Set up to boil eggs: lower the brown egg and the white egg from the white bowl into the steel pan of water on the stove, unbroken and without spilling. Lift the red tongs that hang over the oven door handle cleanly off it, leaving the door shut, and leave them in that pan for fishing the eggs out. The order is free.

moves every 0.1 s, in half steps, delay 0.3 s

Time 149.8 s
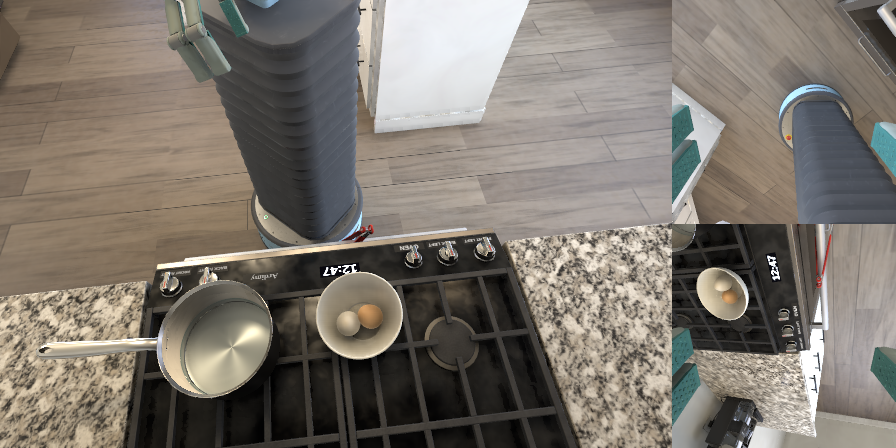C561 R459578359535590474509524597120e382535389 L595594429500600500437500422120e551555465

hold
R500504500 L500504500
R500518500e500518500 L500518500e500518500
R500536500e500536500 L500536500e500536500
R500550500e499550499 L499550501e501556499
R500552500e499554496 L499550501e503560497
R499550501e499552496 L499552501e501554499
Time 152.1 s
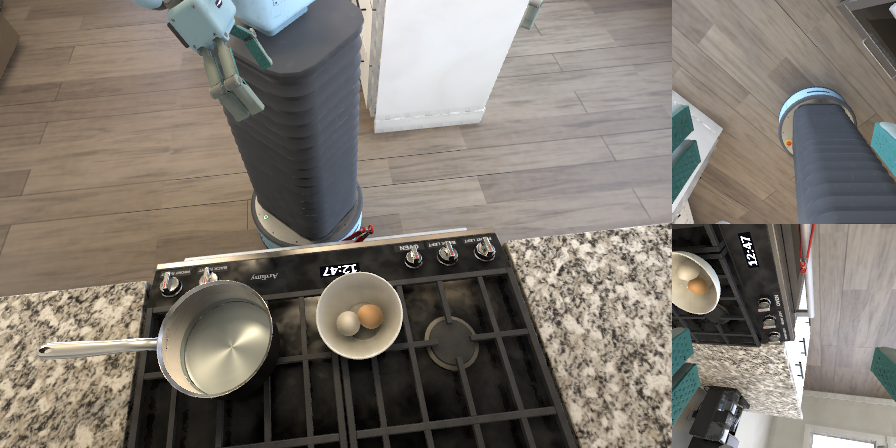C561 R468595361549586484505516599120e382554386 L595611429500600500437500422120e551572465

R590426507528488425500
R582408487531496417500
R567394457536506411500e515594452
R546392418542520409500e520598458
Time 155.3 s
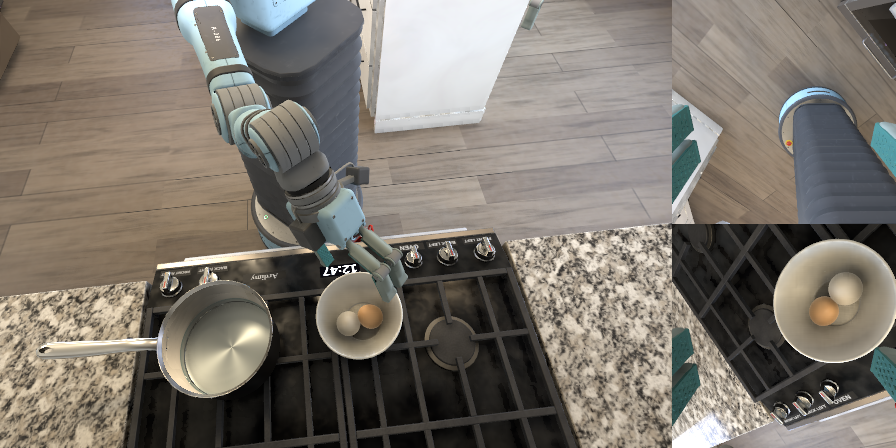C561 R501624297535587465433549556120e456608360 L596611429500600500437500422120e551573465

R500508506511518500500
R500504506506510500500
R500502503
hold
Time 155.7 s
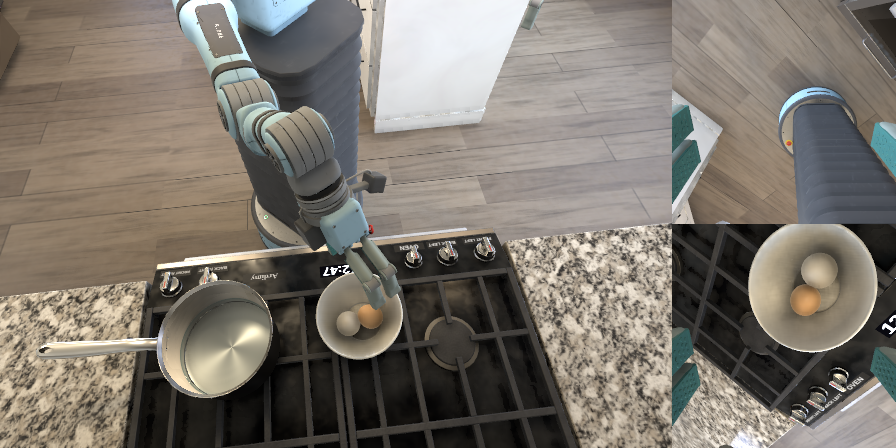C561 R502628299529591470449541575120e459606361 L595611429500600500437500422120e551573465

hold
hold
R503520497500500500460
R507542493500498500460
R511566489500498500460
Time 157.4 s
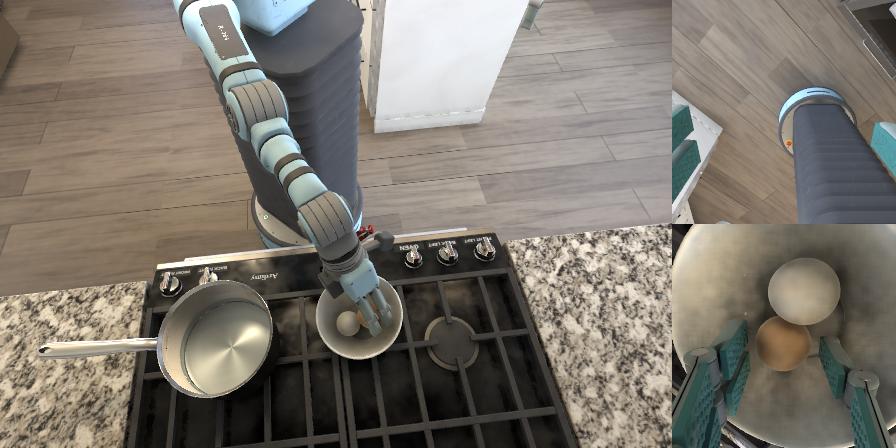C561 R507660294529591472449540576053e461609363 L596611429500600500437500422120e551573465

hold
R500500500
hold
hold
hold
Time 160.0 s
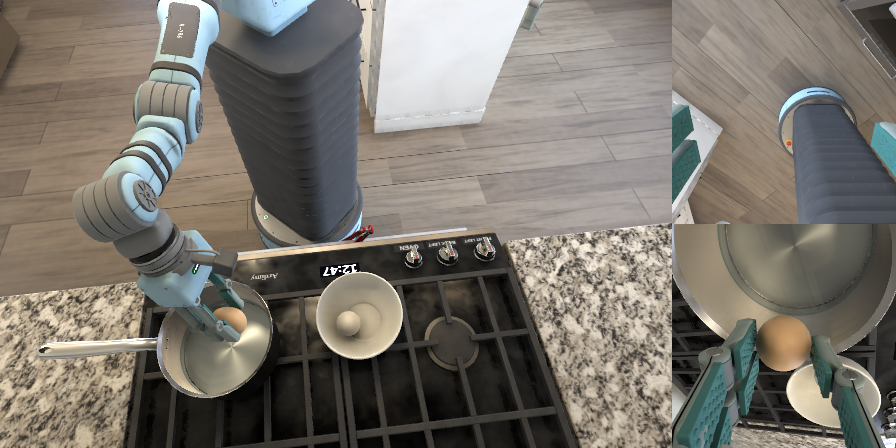C561 R453632284527593475516521596040e430600354 L595611429500600500437500422120e551573465

R504544493500510500500
R507564487499512499500
R510574485500514497500
R509572486500512497500
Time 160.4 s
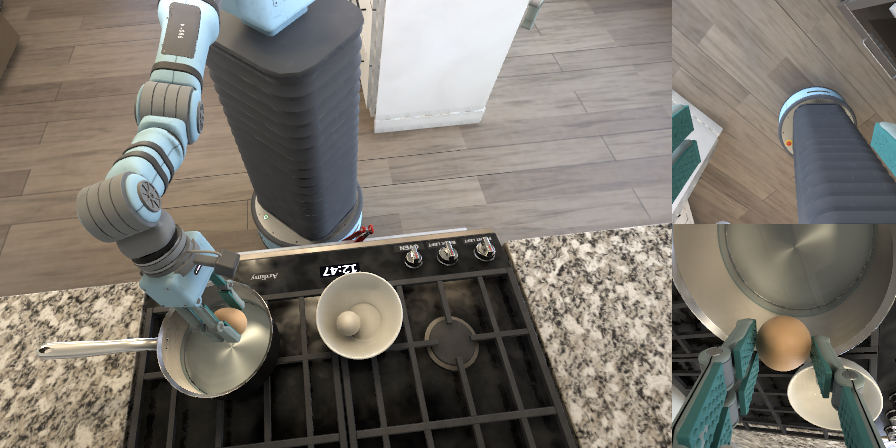C561 R453634284526593475517521596040e431601354 L595611429500600500437500422120e551573465

R506562489500508500500
R504548493499506501500
R504534496
R504528496
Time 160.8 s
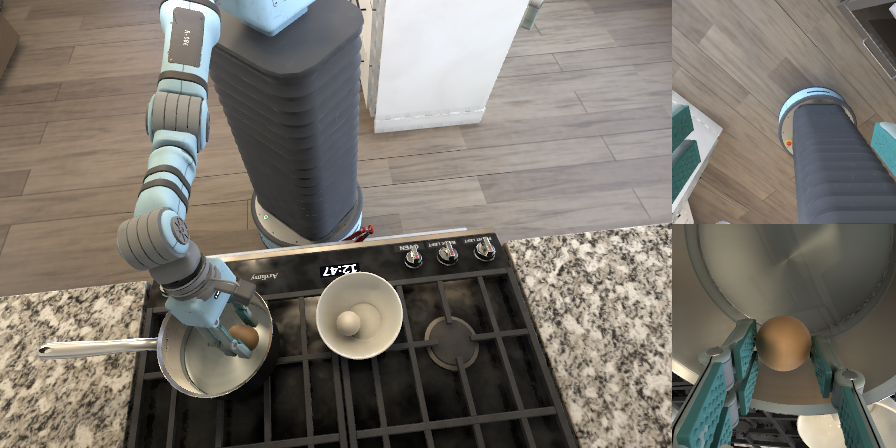C561 R455650281525593473526520594040e432607355 L595611429500600500437500422120e551573465

R504526496
R501516499
R499504499500500500513
R499498499
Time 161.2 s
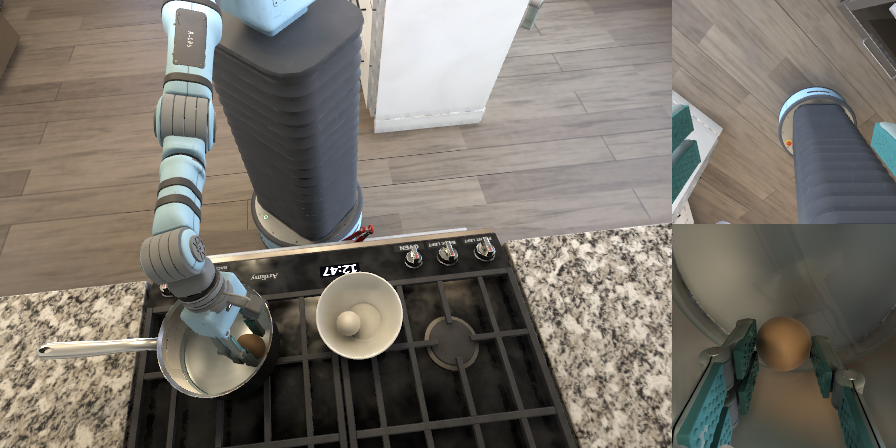C561 R456658280523593472528521594040e434607356 L595611429500600500437500422120e551573465

hold
hold
hold
hold
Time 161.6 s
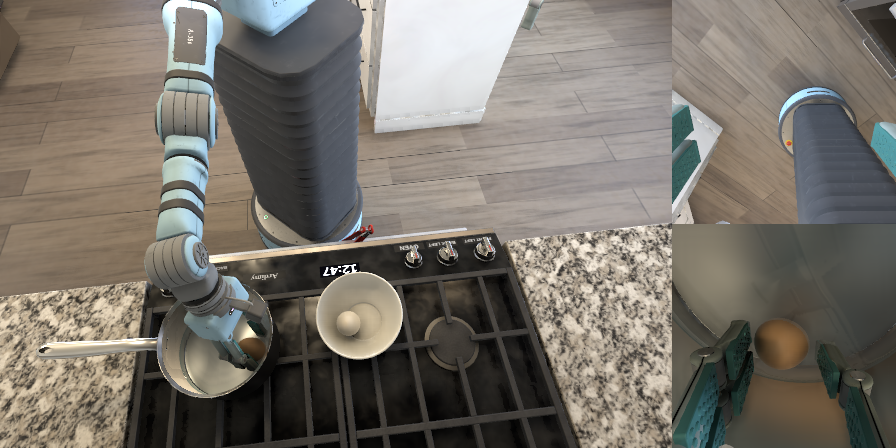C561 R456661279524593472528521594053e435606355 L595611429500600500437500422120e551573465

hold
hold
hold
hold
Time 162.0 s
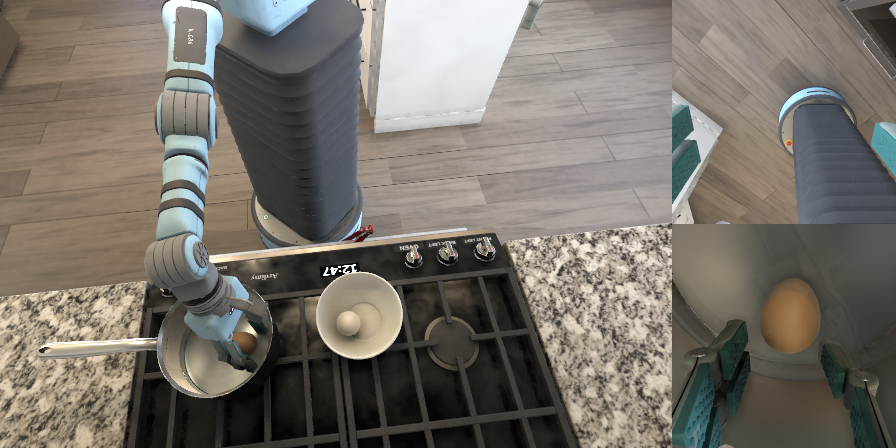C561 R456661280524593472528521594053e435606355 L595611429500600500437500422120e551573465

hold
R497480503
R496458507
R493440510
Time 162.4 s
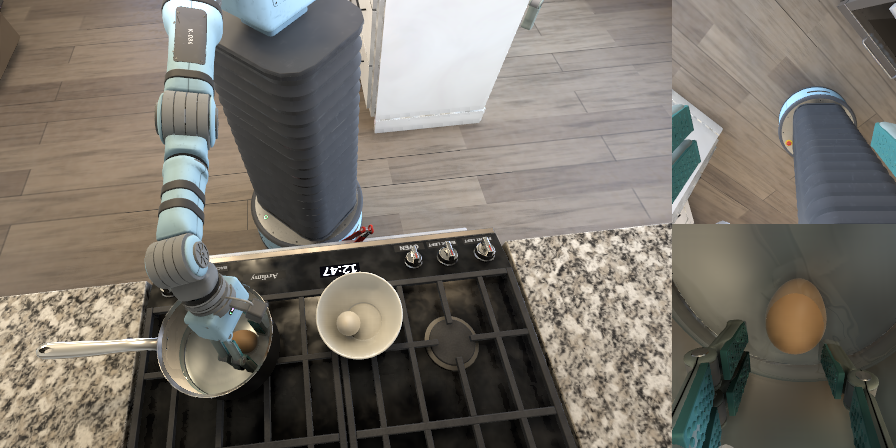C561 R456661280524593472528521594053e435606355 L595611429500600500437500422120e551573465

R491428511500498500500
R489412514
R490408515499496501500
R497428514497486508500
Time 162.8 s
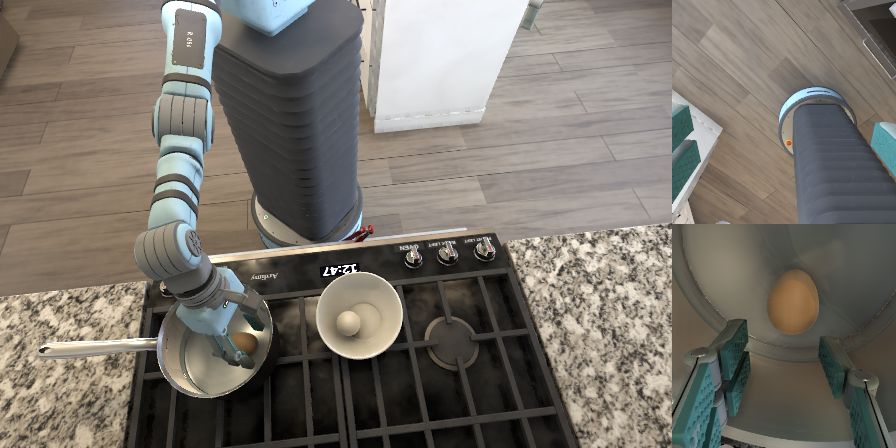C561 R455655280523593472528521594053e432608356 L595611429500600500437500422120e551573465

R504454510494474517500
R511472509493470518500
R517480509493470518500
R521486510493470518500
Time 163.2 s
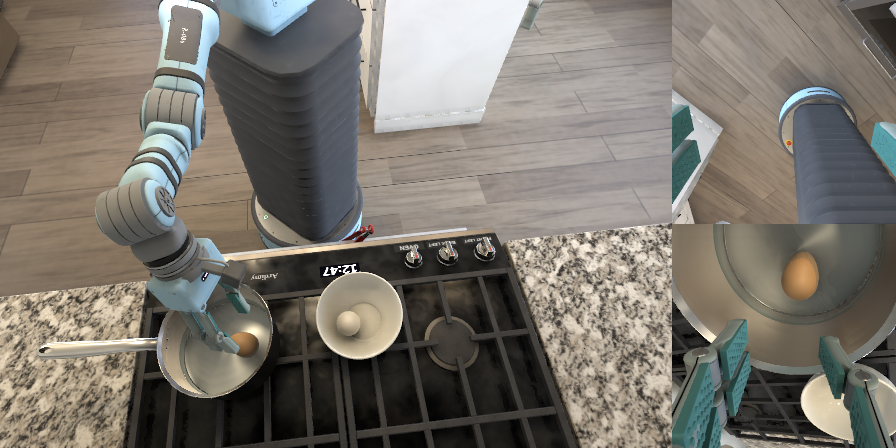C561 R453635283522593471523524594053e431604355 L595611429500600500437500422120e551573465

R523488512493470518517
R527488513493470521500
R530490513494470520500
R534492515494470520500
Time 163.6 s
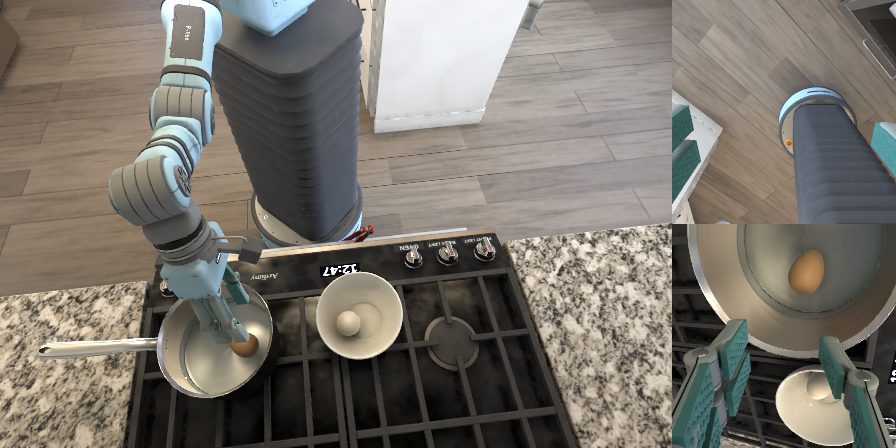C561 R457630285516594470498531595053e435603355 L596611429500600500437500422120e551573465

R537496515494470520500
R538498516494470520500
R539498515494472520500
R539500515496472518500
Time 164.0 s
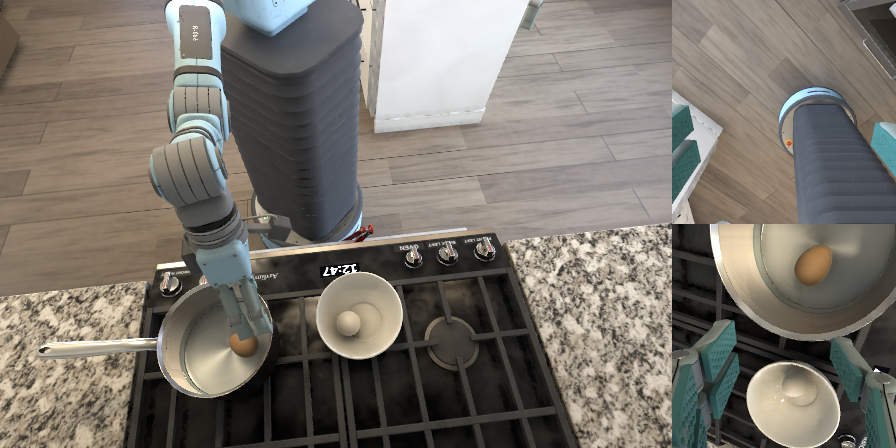C561 R463628288509594467471534590070e442604356 L595611429500600500437500422120e551573465

R542504515497470520500
R542506515497470520500
R542506515496470521500
R541508513494472520500
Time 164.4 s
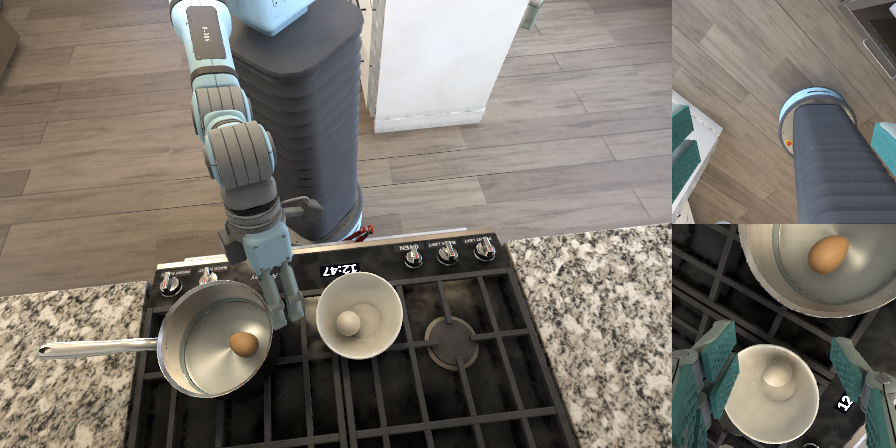C561 R471628291503594465450532580070e449606358 L595611429500600500437500422120e551573465

R541510513496472518500
R541510513497470520500
R539512512497470520500
R537514512498470518500
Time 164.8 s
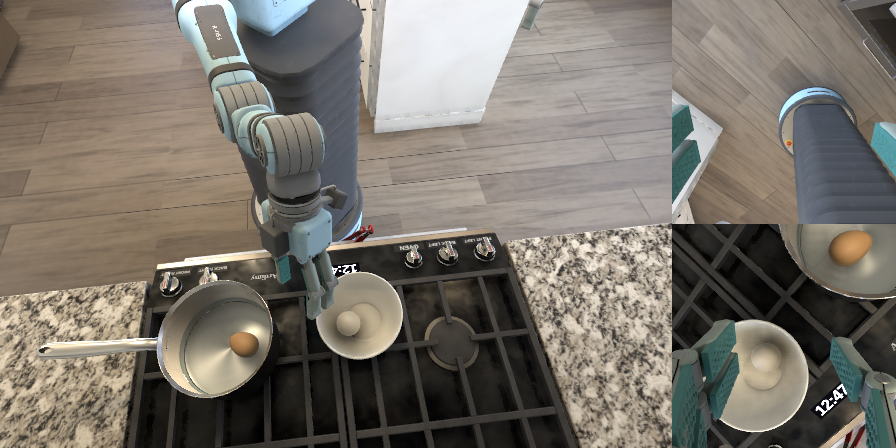C561 R481629294496592461426523563070e458607361 L596611429500600500437500422120e551573465

R535516510498470518500
R532516507498470518500
R528518506498470518500
R524520504498470518500
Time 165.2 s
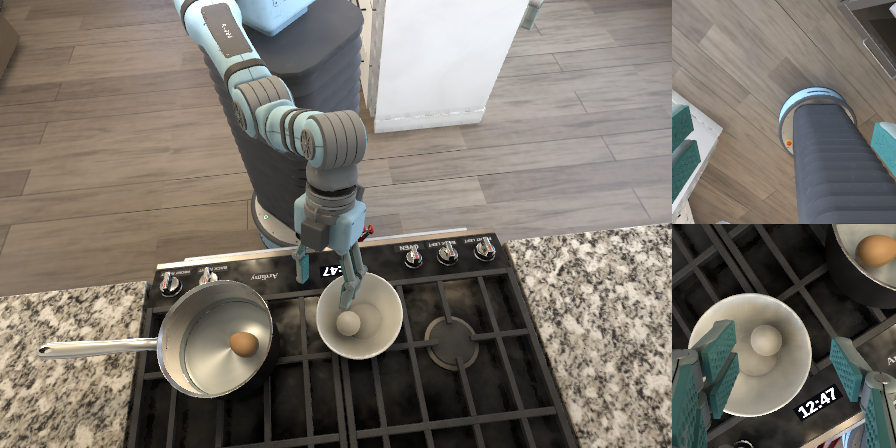C561 R490632297491590458411512544070e465608365 L596611429500600500437500422120e551573465

R520520503498470518500
R516520502500472517500
R510518502500476514500
R506514500498480510500
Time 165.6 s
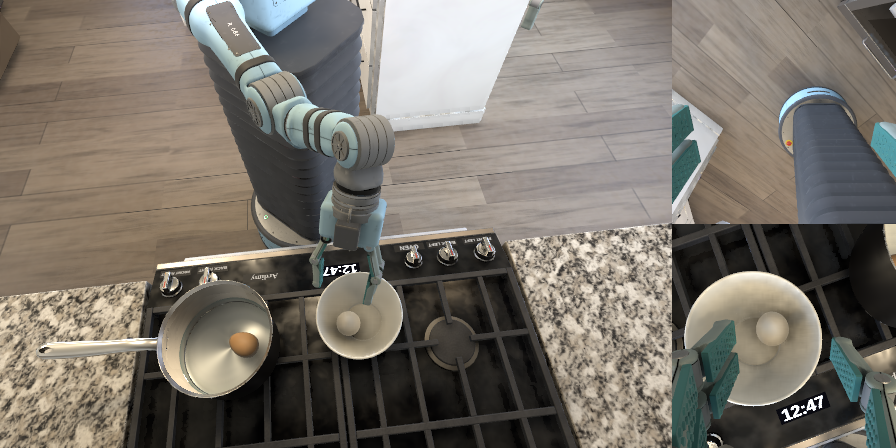C561 R496636298488588455403498522070e470609368 L596611429500600500437500422120e551573465

R504510499499486507500
hold
hold
R500500500500500500500
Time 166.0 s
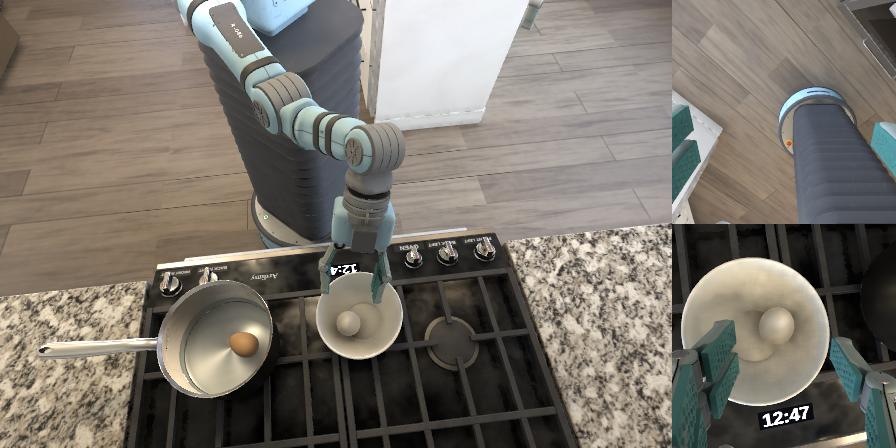C561 R499640298487587452401488505070e471612370 L596611429500600500437500422120e551573465

hold
hold
R497518494503494500484
R496540487506488500500
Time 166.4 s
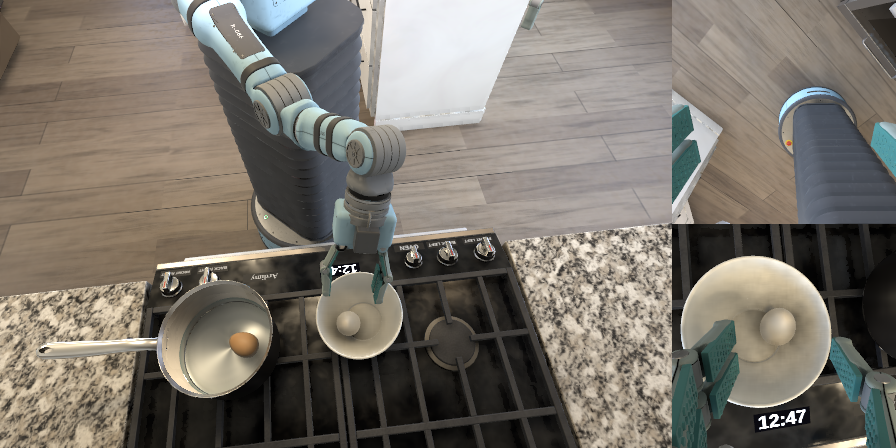C561 R499641298487586451401485501070e471612370 L596611429500600500437500422120e551573465

R493558482507486501500
R492566477507484501500
R495556483506488500500
R496542487
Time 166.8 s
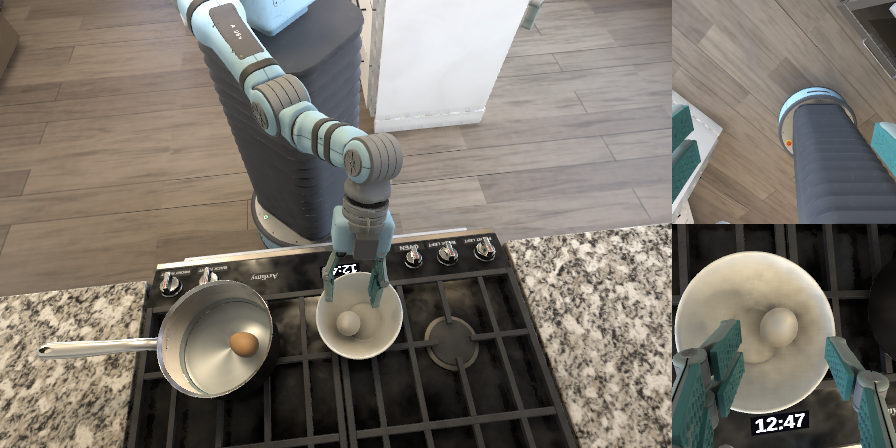C561 R499645297489587453401485496055e470612369 L596611430500600500437500422120e551573465

R499532490
R500526492
R500514494
hold
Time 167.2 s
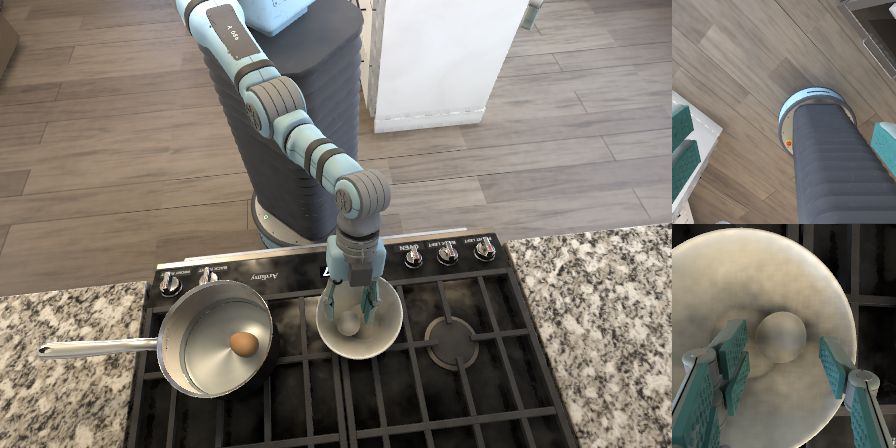C561 R498658293491589456402484488054e468611368 L595611429500600500437500422120e551573465

hold
R500500500500500500486
hold
hold
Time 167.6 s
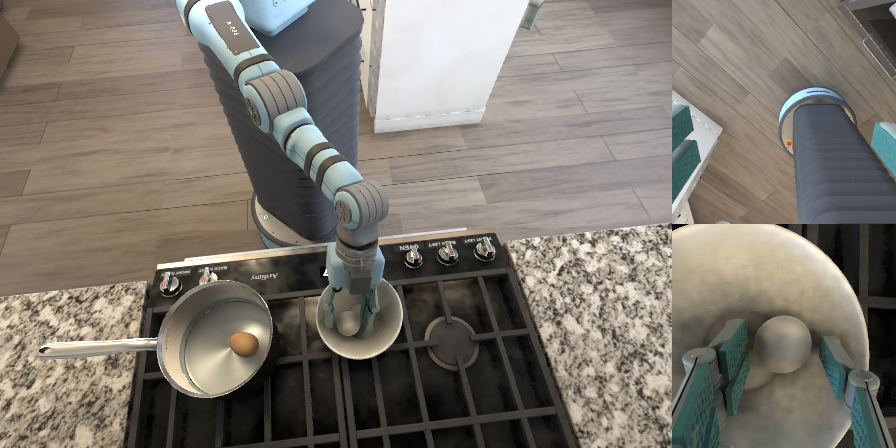C561 R498661292491589455402484488054e469608367 L596611429500600500437500422120e551573465

hold
hold
hold
R500480506
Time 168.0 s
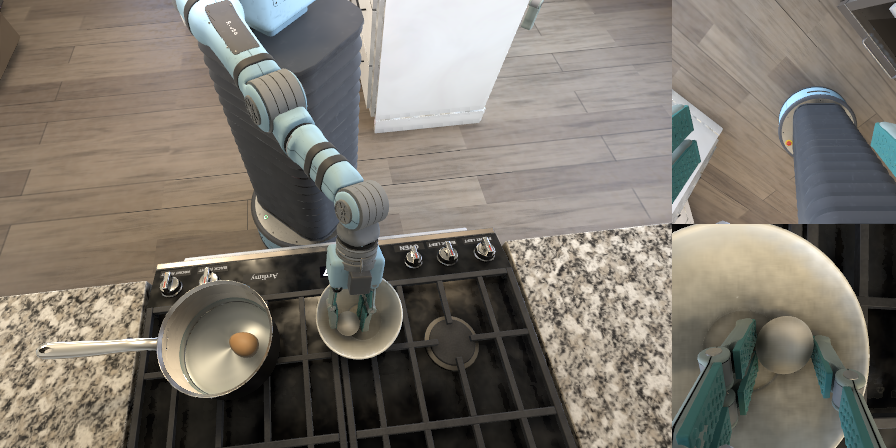C561 R498662292491589455402484488041e469607367 L596611429500600500437500422120e551573465

R501460513
R500446517500506497500
R497440517500514497500
R491450511500524494500
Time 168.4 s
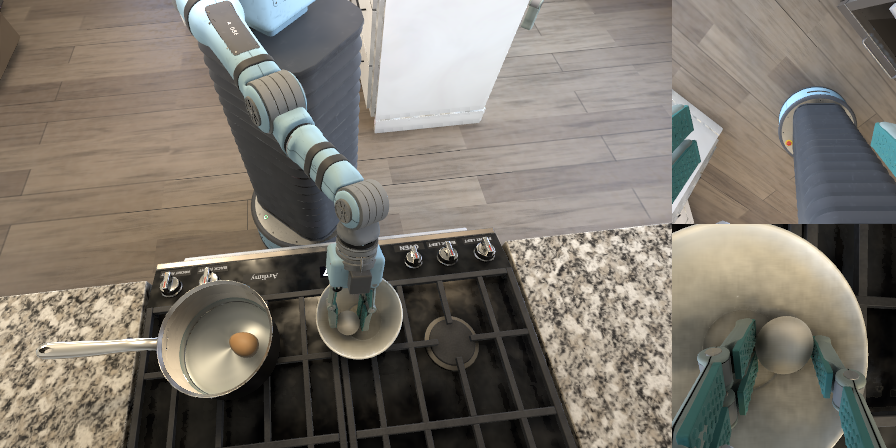C561 R498661292491589456402484488041e469609367 L596611429500600500437500422120e551573465

R487460507500532492500
R480468503500534492500
R475470500500536492500
R470470498499536490500
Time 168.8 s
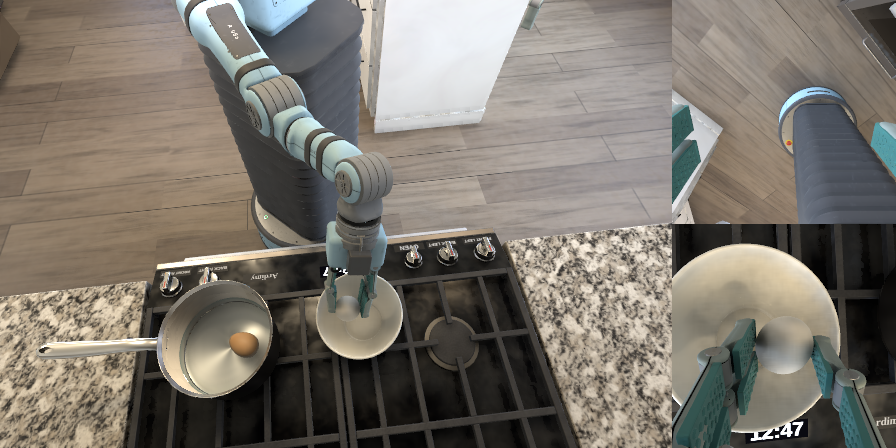C561 R497649295490589456401488498041e469611368 L595611429500600500437500422120e551573465

R465472498499534490500
R459472498497536491500
R458472497499536493500
R455474494500534492500
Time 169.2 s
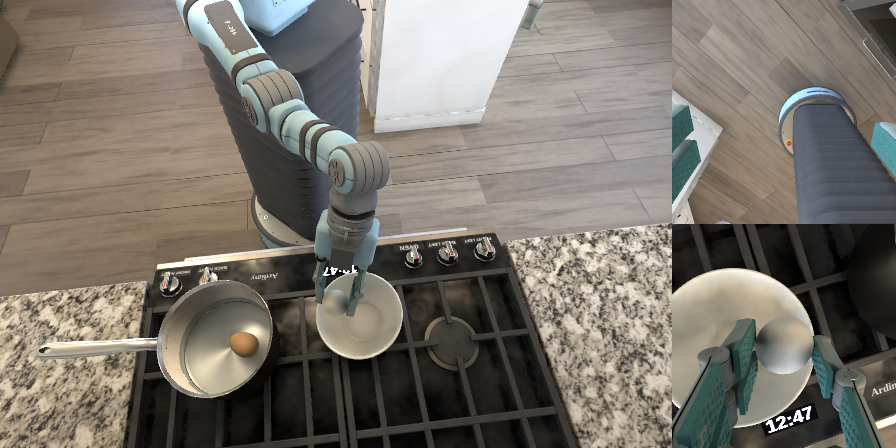C561 R493643295486590459402494521041e468607366 L596611429500600500437500422120e551573465

R452476494499534490500
R449478494497536491500
R448480492497536491500
R446480491497534491500
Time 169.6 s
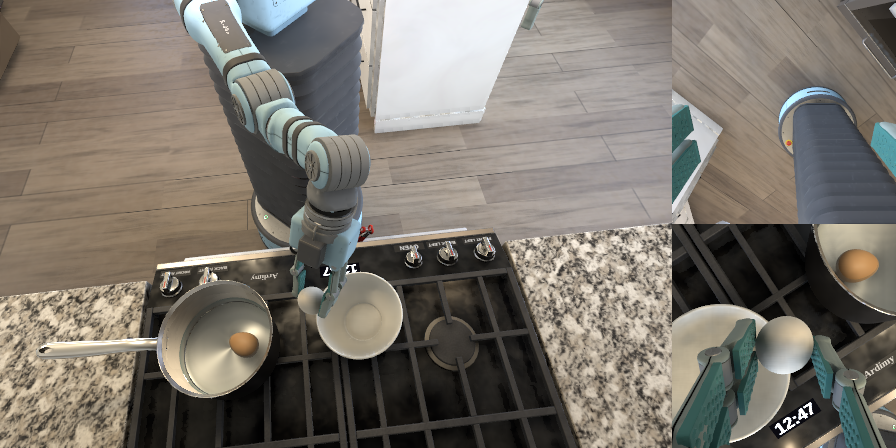C561 R483636294481591463413502549041e464604364 L596611429500600500437500422120e551573465

R445480492497534491500
R445482492497534491500
R445486492497536491500
R446488491497536491500
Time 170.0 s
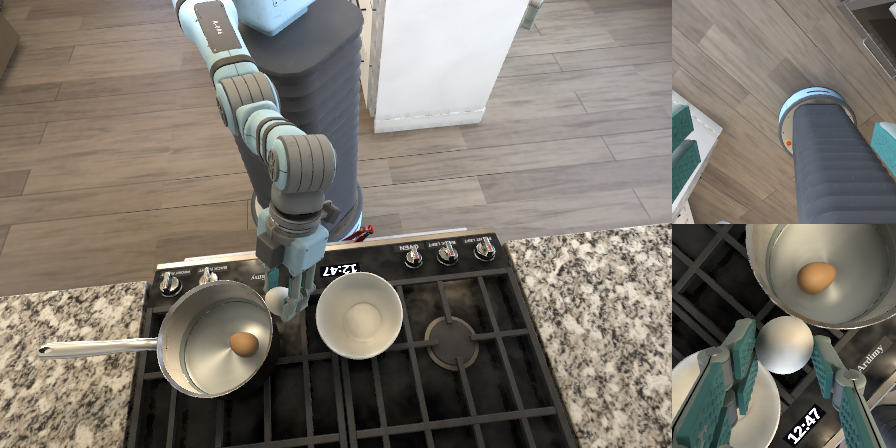C561 R471631292479592466429509570041e458603361 L595611429500600500437500422120e551573465

R446490491497534491500
R448492492499534490500
R449494491497534491500
R452496491496534490500
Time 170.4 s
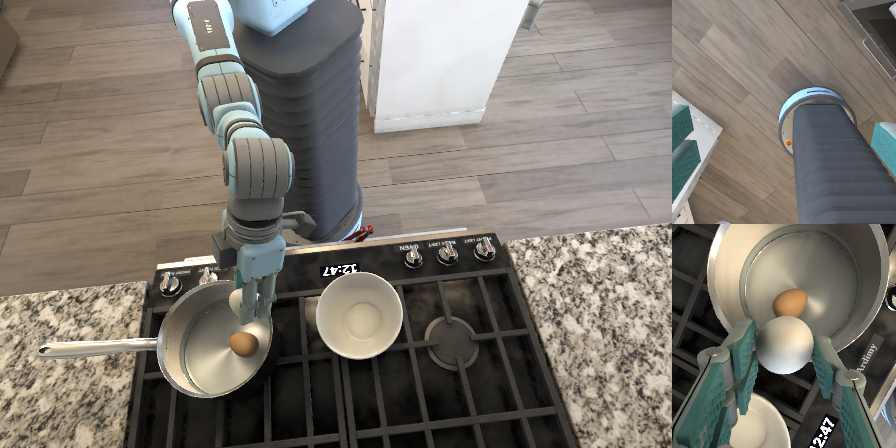C561 R459628290477593471451515586041e452600358 L595611429500600500437500422120e551573465

R456500492496536490500
R460502494496536490500
R463504494496534490500
R469508494496534490500
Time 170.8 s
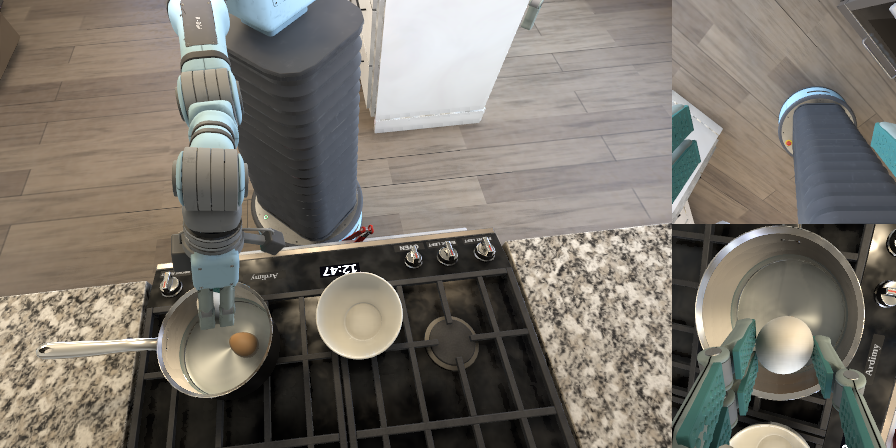C561 R448627288477594475476520595041e446596356 L595611429500600500437500422120e551573465

R473512495497534491500
R480514497497530491500
R486512497494526491500
R490510498496520493500
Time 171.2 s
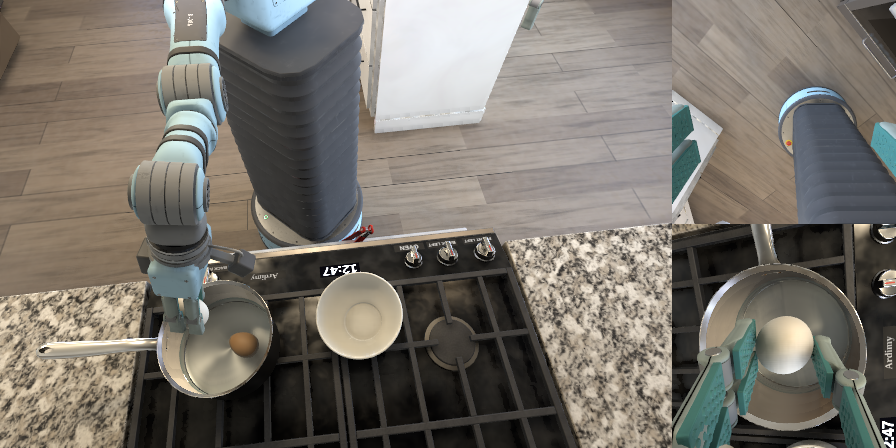C561 R441628287478595478501522597041e442592355 L595611429500600500437500422120e551573465

R494508500499514496500
R497504500500508497500
hold
hold
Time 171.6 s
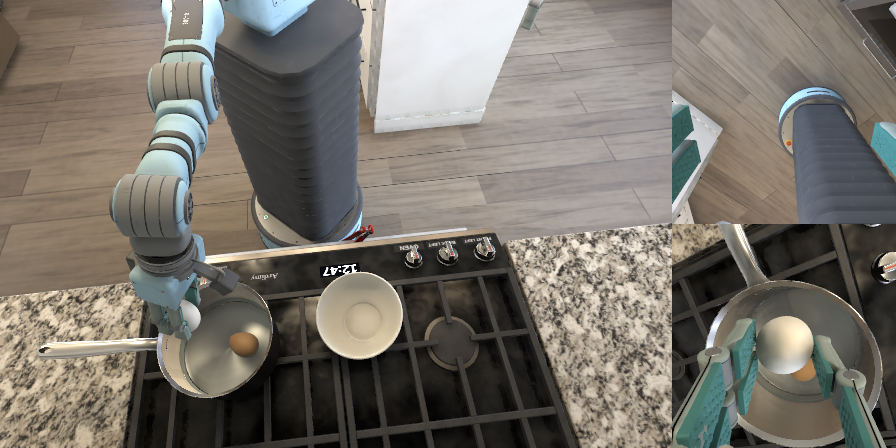C561 R437632286480596481526524594041e439592355 L595611429500600500437500422120e551573465

hold
hold
R501520501500502500500
R501544501
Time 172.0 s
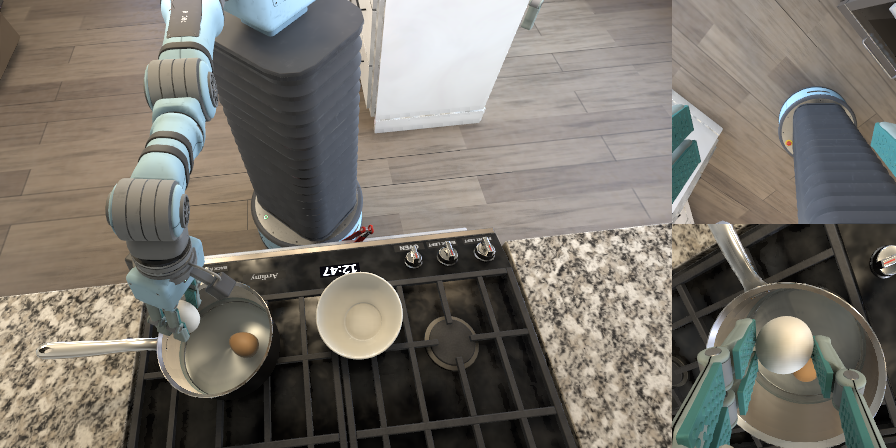C561 R436632286481596481529524593041e439590355 L595611429500600500437500422120e551573465

R500564500500504500500
R500574500499506499500
R500572500
R500560500499502499500
